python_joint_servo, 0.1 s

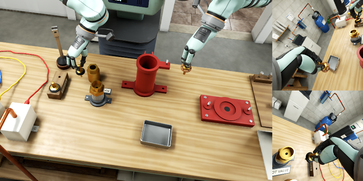R joints 131 50 -105 111 -130 102 -89, 528 -109 173, 0 -1 -100, 80 -60 0, 6, tips 13 30 104, 18 49 105, 4 48 105. L joints 103 86 -61 103 125 -84 41, 551 253 302, 0 0 -100, -88 48 0, 5, tips 13 -31 104, 18 -49 105, 3 -47 105. Torso joints 157. Base. Camera 1055 132 803, -59 -3 -81, -14 99 7
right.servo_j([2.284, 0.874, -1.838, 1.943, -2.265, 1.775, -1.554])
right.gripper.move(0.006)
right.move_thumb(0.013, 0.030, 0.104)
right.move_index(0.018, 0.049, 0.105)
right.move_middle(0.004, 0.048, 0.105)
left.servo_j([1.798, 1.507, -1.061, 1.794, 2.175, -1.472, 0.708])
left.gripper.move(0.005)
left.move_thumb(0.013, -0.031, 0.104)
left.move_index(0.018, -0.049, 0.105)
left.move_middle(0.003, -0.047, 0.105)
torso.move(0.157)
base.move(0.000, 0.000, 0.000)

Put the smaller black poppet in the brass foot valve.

right.servo_j([2.286, 0.838, -1.801, 1.900, -2.257, 1.697, -1.648])
right.gripper.move(0.000)
right.move_thumb(0.014, 0.038, 0.102)
right.move_index(0.017, 0.044, 0.103)
right.move_middle(0.004, 0.045, 0.104)
left.gripper.move(0.000)
left.move_thumb(0.015, -0.041, 0.100)
left.move_index(0.017, -0.042, 0.103)
left.move_middle(0.004, -0.044, 0.103)
